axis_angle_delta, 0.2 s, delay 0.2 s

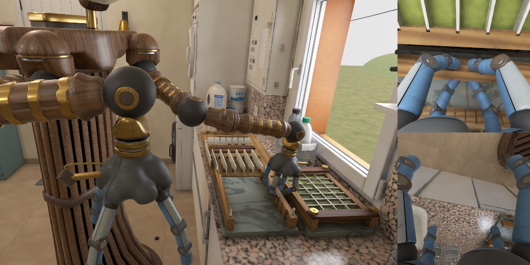R 615 -469 323, 0 0 -100, 0 100 0, 195, tips 0 -110 179, 109 0 179, 0 109 179, -109 0 179. L 779 244 74, -10 -2 -99, 98 -18 -9, 30, tips 0 24 178, 24 2 177, -2 -26 178, -27 -3 177. Base. Camera 895 -788 697, -41 84 -35, 89 45 4

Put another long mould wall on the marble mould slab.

right rotation: -0.78 -0.63 -0.04 0.1; ring: 0.0 0.0 0.0
left position: 0.0 0.0 0.2; rotation: 0.45 0.63 0.62 0.1; gripper: 3.3; thumb: 0.0 0.2 0.0; index: 0.2 0.0 0.0; middle: 0.0 -0.1 0.0; ring: -0.1 0.0 0.0
base: 0.0 0.0 0.0
